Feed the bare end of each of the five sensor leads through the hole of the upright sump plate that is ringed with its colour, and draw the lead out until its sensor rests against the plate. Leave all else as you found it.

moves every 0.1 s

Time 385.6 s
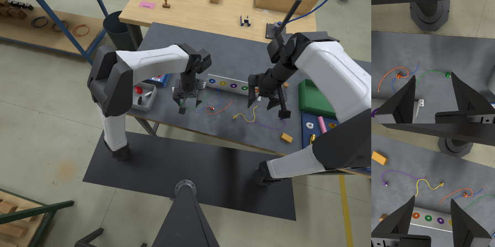C568 R571622319499600500401499515075 L498642333500600498401500516075

R500500500500500500489
R496509505500505500500 L501495504503504500500
R491523514501512499485 L501488511507511500500
R487535520501518498500 L503482518512517499500
R484540523502520498490 L505480521514519498500
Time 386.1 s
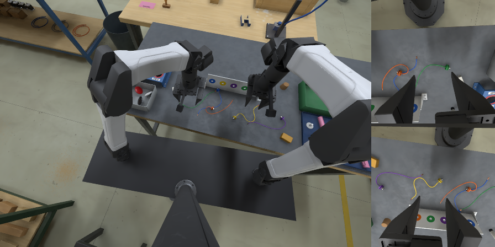C568 R568628323500600503404500528053 L498640336499600505404498526075

R484538523502520498500 L505479521514520497500
R484537524503521498489 L505478521514520497500
R484537524502521497500 L503479521513519496500
R484538523502521497490 L500482521512518497500
R484539522502520497500 L498484520511518497500
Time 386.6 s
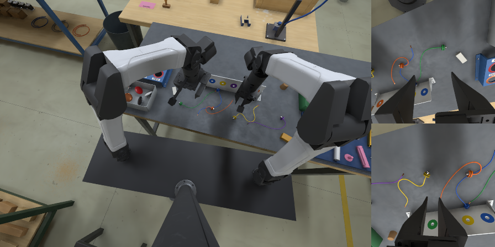C568 R560645336505600507420500560022 L498633346507597523417493555075

R485539521502520497500 L498485519511519496500
R488540517502520497500 L497485519511519495500
R492541511501520497500 L498485519510519494500
R496533505501515497500 L500484519510519494500
R498520501500508498497 L500484519509519494500
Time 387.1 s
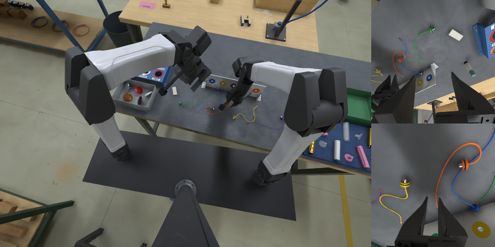C568 R556660342511599509440499580021 L498627354522592533436488576075

L500484519509519493500
L499484519509519492500
L499484519509519492500
L499484519509519492500
L499484519508519492500
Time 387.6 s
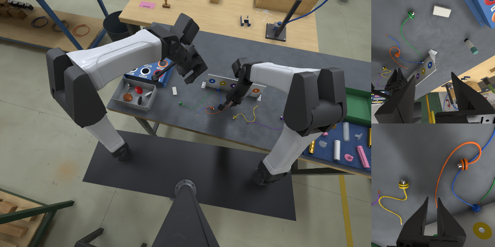C568 R556660343511599509441499581019 L498622362542584534460484590075

L499484518508519491500
L500486520507519491500
L501488522506519491500
L501488521505519491500
L501488521504519490500
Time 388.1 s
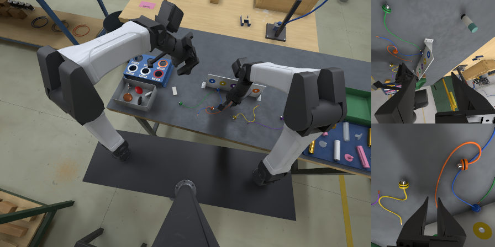C568 R556660343511599509441499581019 L499617370562575525486479597075

L500490519503519491500
L499492518502519491500
L499492518502519491500
L499491518502519491500
L500492514501514492500
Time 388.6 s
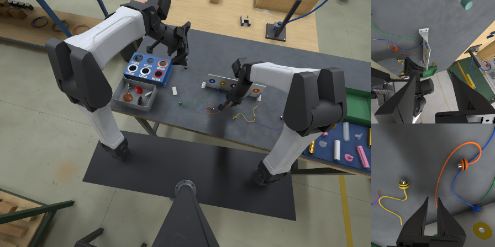C568 R556660343511599509441499581019 L499612378576564507512475596075

L500495509500508495500
hold
hold
R500507499 L499502502
R500513501499499500500
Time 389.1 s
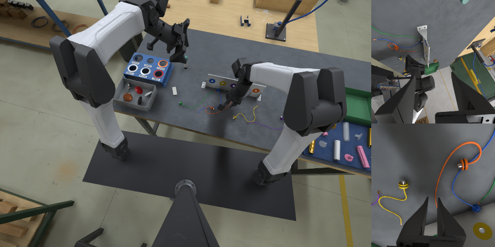C568 R556660343511599509441499581019 L499611379578562504515475595075

R499519502499498502500
R498520501
R499517500
R500514499
R500514498
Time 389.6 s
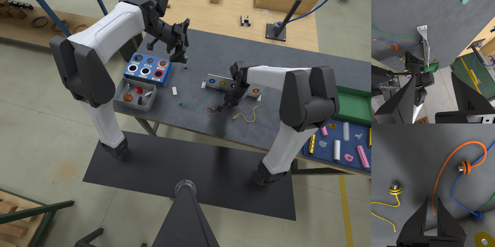C568 R555666344509599509440498580019 L499611379578562504515475596075

R501515497
R502514497
R501513497499499501500
R501513497499499501480
hold
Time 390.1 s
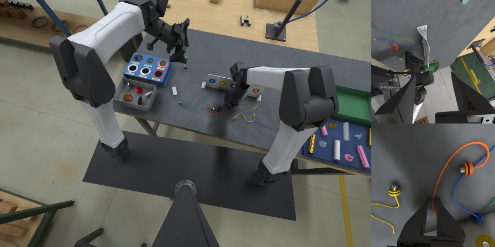C568 R556667343509599508439499579007 L499611379578562504515475596075

hold
hold
hold
hold
R498490503502498501500
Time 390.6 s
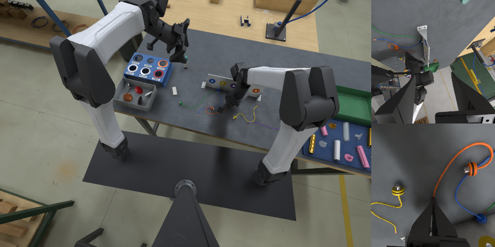C568 R556667343509599508438499579000 L499611379578562504515475596075

R499469503504495502500
R509459499505491502500
R519460499509488503500
R533470500512486503500
R542482497513484503500
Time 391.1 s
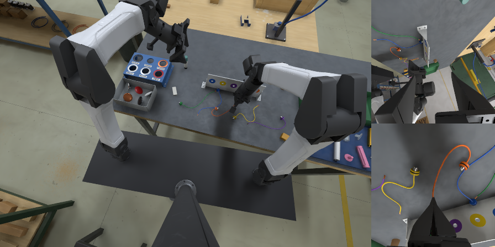C568 R564654342504598519427490567000 L499611379578562504515475596075

R547492493512483504500
R548495491510482504500
R548495490510482505500
R544493492510483505500
R531494495508488504500
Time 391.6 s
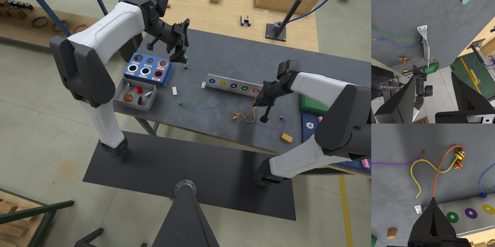C568 R585652339490594532413476543000 L499611379578562504515475596075

hold
hold
hold
R500497500
hold
R499499504501499500500
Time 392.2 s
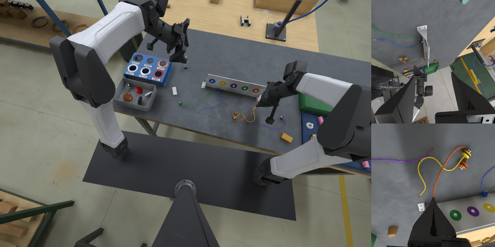C568 R587652339488594533412474541000 L499611379578562504515475596075

R498502511499500500500
R499503518
R499504522499500500500
R498504519499500500500
R498503514
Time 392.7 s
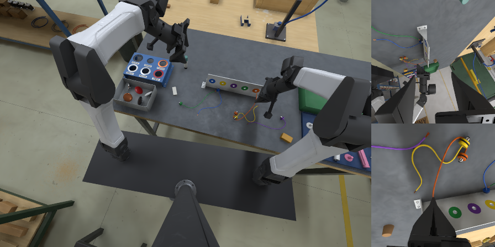C568 R587653346488594533412475541000 L499611379578562504515475596075

R499502508
hold
hold
hold
hold
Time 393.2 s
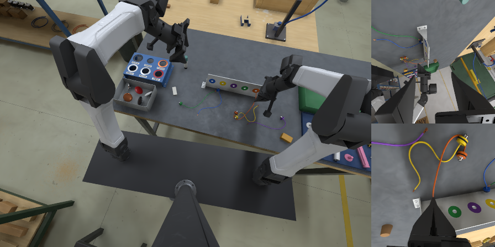C568 R587653347488594533412475541000 L499611379578562504515475596075

R499502502503507498500
R499504503507514496500
R500505503509518494500
R501504504510518494500
R501503505510518494500
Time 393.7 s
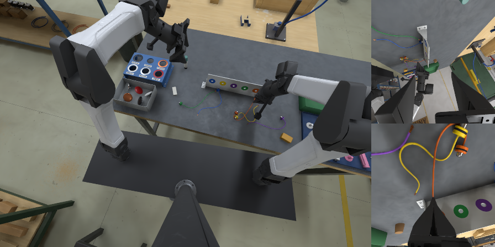C568 R587657347502591542421476557000 L499611379578562504515475596075

R501504504509518494500
R500505504509519493500
R501505505509519493500
R500505504508519493500
R501506504507518493500
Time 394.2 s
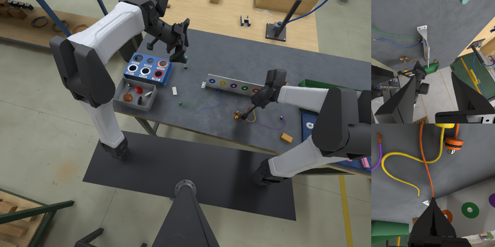C568 R588661348525585547439476575000 L499611379578562504515475596075

R501510502506518492500
R501515500504518491500
R501518499503519491500
R501516500503519491500
R500512502503518491500
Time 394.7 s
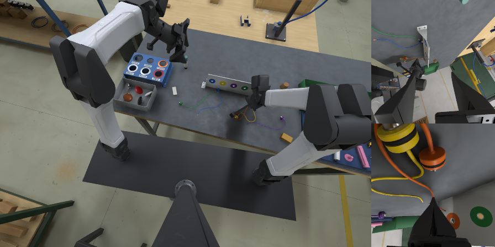C568 R588666348549576542459478589000 L499611379578562504515475596075

R499509505503517492500
R499505506503512494500
hold
hold
R498504501499500501500
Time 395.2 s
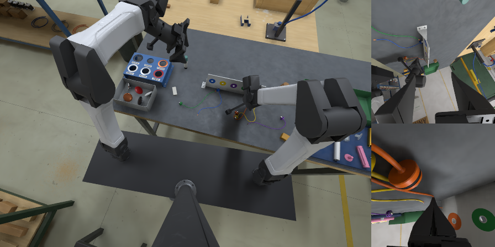C568 R589666350560571537470477592000 L499611379578562504515475596075

hold
hold
R498491501499498502517
R500479500499495503520
R499474500497490506500
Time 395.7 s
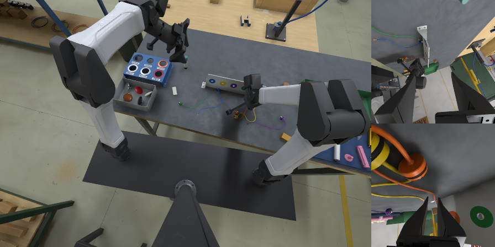C568 R589664349557573537467479592020 L499611379578562504515475596075

R501476501495486508500
R501483501492484509500
R501488500490483508500
R500493499488483508500
R501497498487483507500
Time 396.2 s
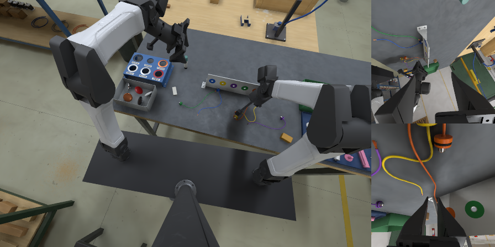C568 R589659348537586536447488584020 L499611379578562504515475596075

R501498498487483507500
R501499497485483507500
R501498496484483507500
R501497496485484506500
R501498497490489504500
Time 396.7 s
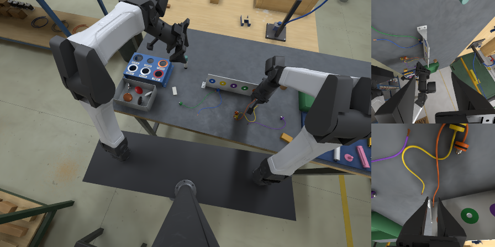C568 R589657347520595524427498569020 L499611379578562504515475596075

R501500499495494502500
hold
hold
hold
R502503501499508501500
R502505502499516502500
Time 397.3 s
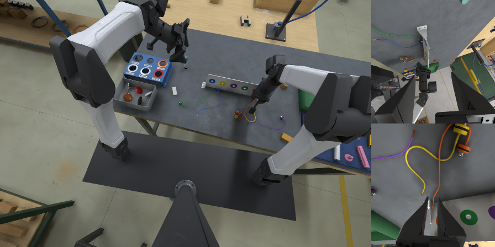C568 R589657346519596522427499568020 L499611379578562504515475596075

R503507503500522502500
R503507503500522502500
R503506503500522502500
R503505503500522502500
R503506503501522502500
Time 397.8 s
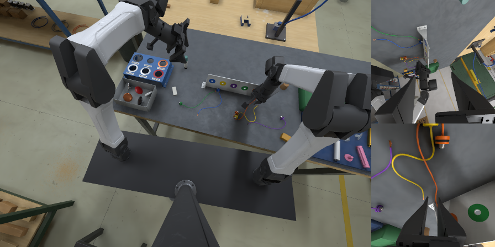C568 R589659348522596516453495588020 L499611379578562504515475596075

R503506503501522501500
R503506502501522501500
R504507501500522501500
R504507502500522501500
R504507502500521501500
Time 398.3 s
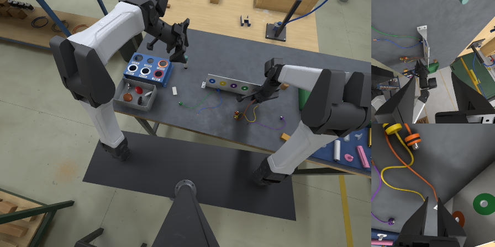C568 R589662349524596511486492599020 L499611379578562504515475596075

R503505501501515501500
hold
hold
hold
R498510498499499500500
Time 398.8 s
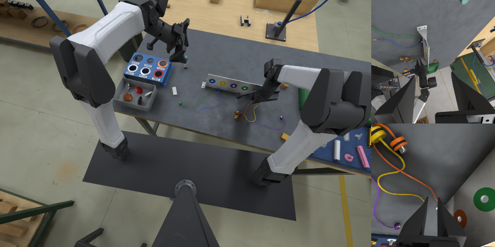C568 R589662350524597510497491600020 L499611379578562504515475596075

R495517498500497501500
R496519497
R496516497
R497514498
R497513498
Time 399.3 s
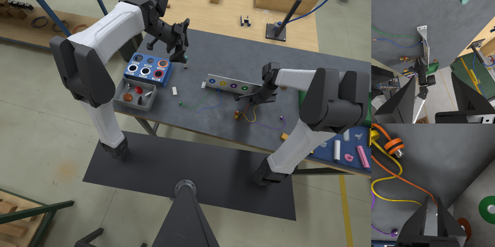C568 R589666350524597511496489599020 L499611379578562504515475596075

R497514497
R497516497
R497517497
R497517497498499501480
hold
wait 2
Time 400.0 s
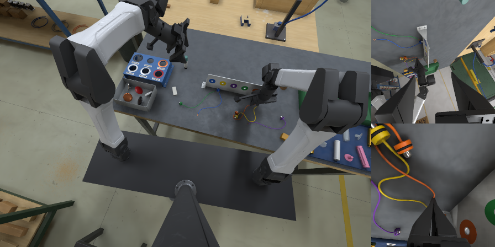C568 R589667348524597508495493600000 L499611379578562504515475596075

hold
hold
R493502499505493500500
R489489491507485499500
R487485488509480499500
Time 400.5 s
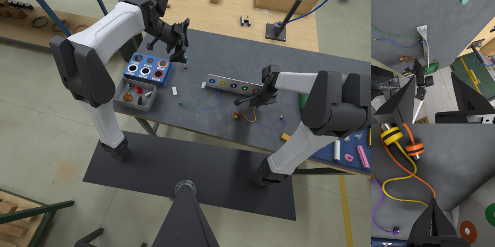C568 R587666344523596513484490598000 L498611379578562504515475596075

R489483492511479499500
R494484499513479499500
R498486501513480500500
R498489500512479501500
R499492498510479501500
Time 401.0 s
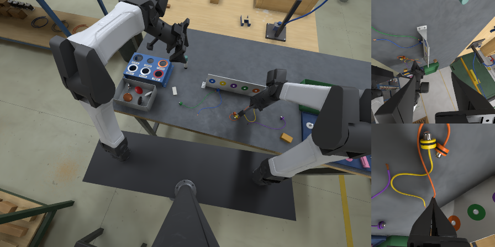C568 R585661343515592536453474585000 L499611379578562504515475596075

R500493498510480501500
R501493499510480502500
R501492500511480503500
R502491501511480503500
R502490502511480503500
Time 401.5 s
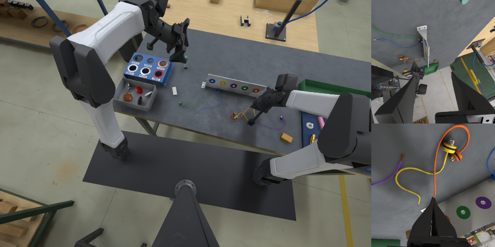C568 R584659342496587550431462562000 L499611379578562504515475596075

R501491501510480503500
R500494500507486502500
R500496500
hold
hold
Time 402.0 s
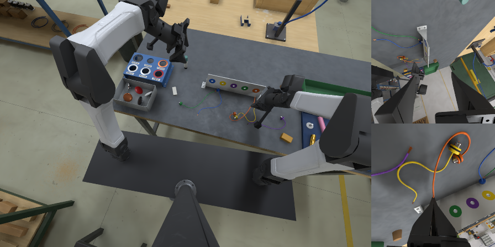C568 R584657342486583554424456548000 L499611379578562504515475596075

hold
hold
R501499506500500500500
R500501511499500500500
R502500516
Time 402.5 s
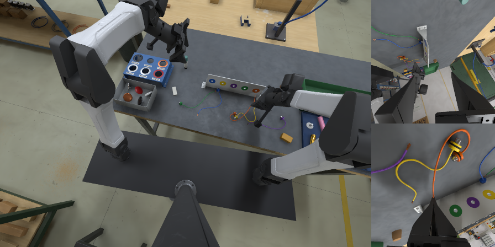C568 R584658344486584553424456549000 L499611379578562504515475596075

R503500516499501500500
R502500513
R501500509
hold
hold
